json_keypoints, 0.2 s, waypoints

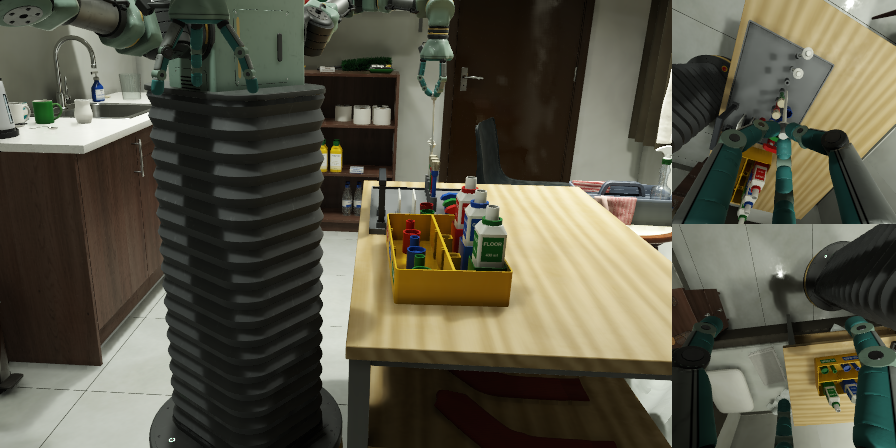R 338 -343 438, 0 0 -100, 0 100 0, 142, tips 0 -82 147, 71 41 147, -71 41 147. L 173 618 347, 0 0 -100, -2 100 0, 9, tips 0 10 146, 12 -7 147, -12 -7 147. Base. Camera 1130 -933 525, -62 72 -31, 75 66 1
{"right": {"points": [338.6, -342.8, 558.2, 338.4, -423.9, 438.3, 338.4, -261.8, 438.1], "thumb": [0.0, -81.8, 146.7], "index": [70.7, 40.8, 146.7], "middle": [-70.7, 40.8, 146.7]}, "left": {"points": [173.0, 617.1, 467.1, 173.0, 632.0, 347.1, 173.6, 603.0, 347.0], "thumb": [0.0, 10.4, 146.2], "index": [11.7, -6.8, 147.0], "middle": [-11.8, -6.8, 147.3]}, "base": [0.0, 0.0, 0.000]}

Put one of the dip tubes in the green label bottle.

{"right": {"points": [338.6, -343.2, 558.2, 338.4, -424.1, 438.1, 338.4, -262.0, 438.3]}, "left": {"points": [177.8, 564.5, 517.8, 177.7, 574.6, 397.8, 178.0, 554.6, 397.8], "thumb": [0.0, 4.2, 143.1], "index": [2.7, -1.6, 141.5], "middle": [-1.9, -1.5, 142.2]}, "base": [0.2, -0.1, 0.000]}
